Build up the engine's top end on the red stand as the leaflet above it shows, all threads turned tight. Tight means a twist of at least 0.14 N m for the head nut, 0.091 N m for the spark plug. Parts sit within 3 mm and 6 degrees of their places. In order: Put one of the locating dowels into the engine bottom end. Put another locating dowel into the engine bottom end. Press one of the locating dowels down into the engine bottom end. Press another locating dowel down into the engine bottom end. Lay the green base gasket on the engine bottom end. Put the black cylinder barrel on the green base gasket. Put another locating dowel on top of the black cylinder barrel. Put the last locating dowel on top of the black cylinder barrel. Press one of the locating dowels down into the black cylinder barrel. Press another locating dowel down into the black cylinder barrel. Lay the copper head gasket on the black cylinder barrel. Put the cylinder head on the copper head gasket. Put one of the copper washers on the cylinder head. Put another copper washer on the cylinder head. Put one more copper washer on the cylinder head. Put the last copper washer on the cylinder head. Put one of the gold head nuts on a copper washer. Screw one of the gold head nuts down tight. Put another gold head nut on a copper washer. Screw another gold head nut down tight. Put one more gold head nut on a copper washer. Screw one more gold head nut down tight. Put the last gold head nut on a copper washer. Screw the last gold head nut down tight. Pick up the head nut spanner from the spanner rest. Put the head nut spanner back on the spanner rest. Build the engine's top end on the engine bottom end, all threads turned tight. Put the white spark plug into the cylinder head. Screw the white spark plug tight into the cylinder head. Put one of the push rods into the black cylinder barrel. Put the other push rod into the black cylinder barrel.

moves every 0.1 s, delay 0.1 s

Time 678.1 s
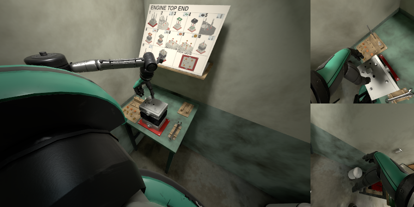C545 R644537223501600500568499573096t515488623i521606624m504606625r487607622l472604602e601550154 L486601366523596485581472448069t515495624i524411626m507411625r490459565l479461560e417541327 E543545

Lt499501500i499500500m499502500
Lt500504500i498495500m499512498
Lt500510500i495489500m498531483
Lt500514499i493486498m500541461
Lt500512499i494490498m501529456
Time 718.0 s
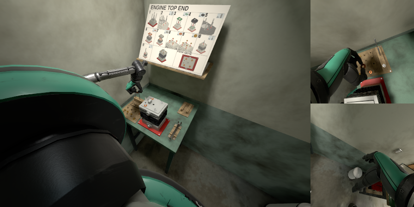C545 R644537223501600500568499573096t515488623i521606624m504606625r487607622l472604602e601550154 L469615387526597502590476463005t518468606i518440608m507456564r490459558l479459552e414552323 E543545

L521485484501517497500e493461502
L520487483502517497500e498441505
L519489482502517497500e504434504
L517490483502517497500e505446500
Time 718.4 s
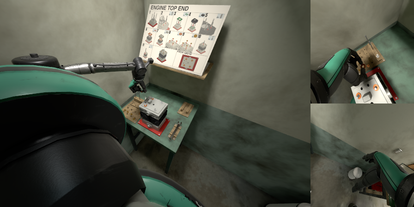C545 R644537223501600500568499573096t515488623i521606624m504606625r487607622l472604602e601550154 L478608381530595496577473442005t518468606i518440608m507456564r490459558l479459552e412537324 E543545

L514491485502517498500e504462497
L512491487503517499500
L509492487503517499500
L507493488503518499500
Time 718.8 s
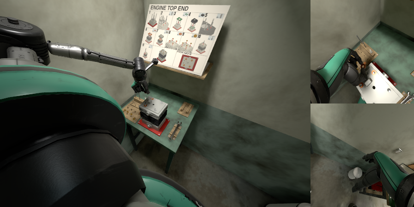C545 R644537223501600500568499573096t515488623i521606624m504606625r487607622l472604602e601550154 L484605374531595492560474424005t518468606i518440608m507456564r490459558l479459552e413519323 E543545

L505493489504518499500
L505493490505518500500
L504494490504517500500
L503495491504517500500
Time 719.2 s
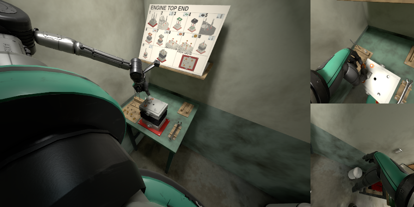C545 R644537223501600500568499573096t515488623i521606624m504606625r487607622l472604602e601550154 L487602369530595489538478410005t518468606i518440608m507456564r490459558l479459552e413511320 E543545

L501495492504517500500
L500496493505517500500
L500496493505517500500
L500497493504518500500t501499500i501505497r499499499
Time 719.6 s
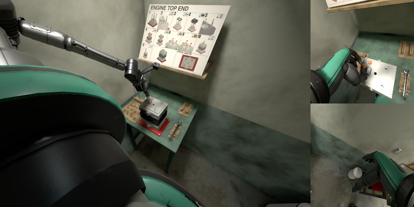C545 R644537223501600500568499573096t515488623i521606624m504606625r487607622l472604602e601550154 L487600366527596488515484403005t518468606i518440608m507456564r490459558l479459552e413504316 E543545

L500498493504518501500
L501498492504517501500
L502499492504517500500e502490494
L502500492504517500500t499497498e503491495
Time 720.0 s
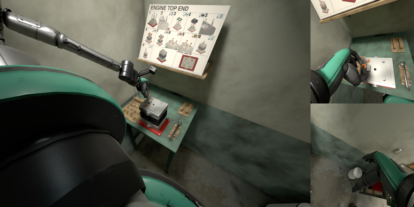C545 R644537223501600500568499573096t515488623i521606624m504606625r487607622l472604602e601550154 L487599363523597488491490401005t519469607i518441607m507456564r490458557l479459552e413500312 E543545

L503501491504517500500t499496498i500502500
L505502491503518500500i500501501
L506502490503518500500t500497501i500502503m500501510r500502509l500502507
L507503490503517500500t500497501i500502502
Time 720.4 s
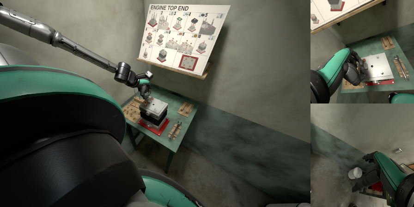C545 R644537223501600500568499573096t515488623i521606624m504606625r487607622l472604602e601550154 L489600359520597487466495406000t518464605i519445606m507456564r490458557l479459552e413497311 E543545

L508504490502517499500t500497501i500504501
L507504492502514499500t499496501
L503502496501508500500t499496500
Lt500496500
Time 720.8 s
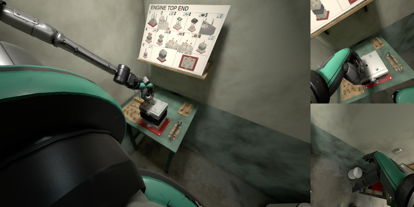C545 R644537223501600500568499573096t515488623i521606624m504606625r487607622l472604602e601550154 L491601355517598486445498416000t518461607i519448608m507457574r490460566l478461559e415496312 E543545

Lt501498498i501503498m500500499r500500499
Li501504498m500500497r500500497l501499498
hold
L500500500m500500497r500500497l501500497
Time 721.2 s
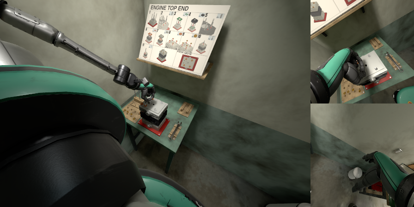C545 R644537223501600500568499573096t515488623i521606624m504606625r487607622l472604602e601550154 L492601355517598486443498418000t518460606i519449608m507457573r490460565l478461559e415496312 E543545

Lm500500497r500499498l500500498
Lr500499498
hold
Li500502499l500500499
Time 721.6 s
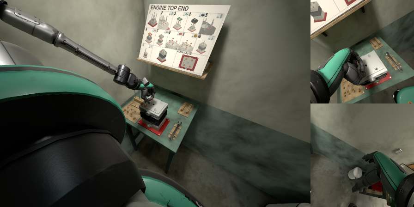C545 R644537223501600500568499573096t515488623i521606624m504606625r487607622l472604602e601550154 L492601355517598486444498418000t518460606i520449608m507457569r490459562l479460556e415496312 E543545

Lr500500499
Lt500498499
hold
hold
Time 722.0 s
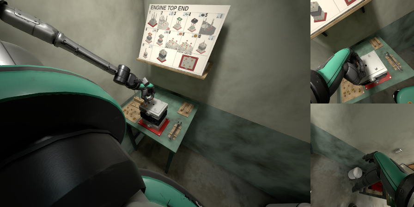C545 R644537223501600500568499573096t515488623i521606624m504606625r487607622l472604602e601550154 L492601355517598486444498417000t518460606i519449608m507457569r490459561l478460555e415496312 E543545

Li500501499
hold
hold
hold
hold
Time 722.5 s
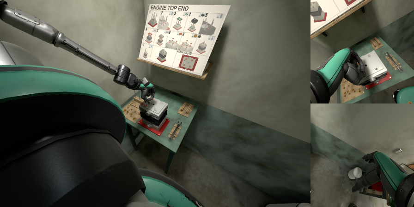C545 R644537223501600500568499573096t515488623i521606624m504606625r487607622l472604602e601550154 L492601355517598486444498417000t517460606i519449608m507457569r490459561l478460555e415496312 E543545

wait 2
Lt500500501i500499502
Lt501508509i497485513m500500501
Lt499531518i495463518m500500502r500500502l501500501
Lt497543516i496455512l501500502
Lt498537507i500464501m499500505r500500502l500500503
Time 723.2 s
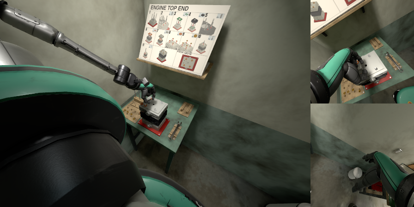C545 R644537223501600500568499573096t515488623i521606624m504606625r487607622l472604602e601550154 L492601355517598486444498417027t517480622i515421626m507457570r490459562l479460555e415496312 E543545

Lt499520499i501483497r500500502l500500503
Lt500510497i501493498r500500502
Li500498499r500500502
Lr500500502
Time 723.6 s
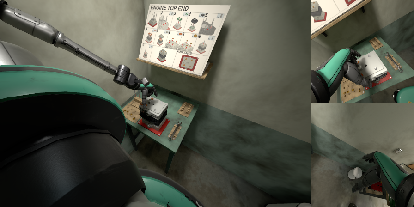C545 R644537223501600500568499573096t515488623i521606624m504606625r487607622l472604602e601550154 L492601355517598486444498417069t515510623i515395624m506457574r490459564l478460559e415496312 E543545

Lt500501500l500501501
hold
L499499501500499501500t500488502i500511502
L497499504500497501500t500483502i500517502
